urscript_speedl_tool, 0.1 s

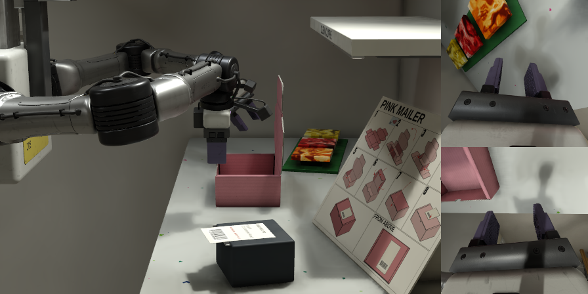R -9 351 1508, 0 98 21, -1 21 -98, 60. L 74 372 1948, 56 82 8, -71 53 -46, 40. Base. Camera 502, 0 22 98, 100 0 0

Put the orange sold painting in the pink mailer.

speedl(in_tool([0.000, 0.000, 0.000, 0.00, 0.00, 0.00]), a=5) # right
rq_move(91) # right
speedl(in_tool([-0.033, -0.082, 0.078, 0.25, 0.28, 0.57]), a=5) # left
rq_move(146) # left
set_base([0.000, 0.000, 0.00])
